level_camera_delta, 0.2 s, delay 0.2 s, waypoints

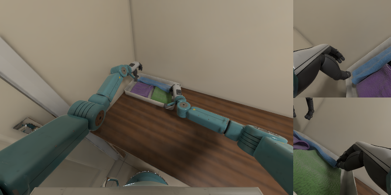R 177 500 506, -10 72 69, 17 -67 72, 0, tips 14 40 125, 22 51 126, 5 44 124. L -56 423 619, 23 87 45, -33 50 -80, 43, tips 15 -18 125, 21 -76 125, 4 -76 125. Base. Head 0 49. Camera 1354, 0 75 66, 100 0 0

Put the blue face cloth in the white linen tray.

R498500498t503517493i498487495m500498498 L500500499500500500501t500500500i500500500m500501500 B500500500 E501500
